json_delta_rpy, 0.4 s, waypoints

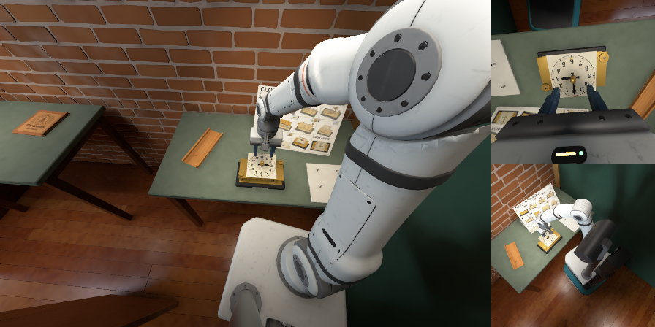R 399 207 178, 0 0 -100, -19 98 0, 52. Base. Camera -8 169 708, 53 15 -83, 27 -96 0

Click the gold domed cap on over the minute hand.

{"arm": {"position": {"x": 0.0, "y": 0.0, "z": 58.0}, "rotation": {"roll": -0.2, "pitch": 0.7, "yaw": 0.0}, "grip": 0.55}, "base": {"forward": 0.5, "left": 0.0, "turn_left": 0.0}}
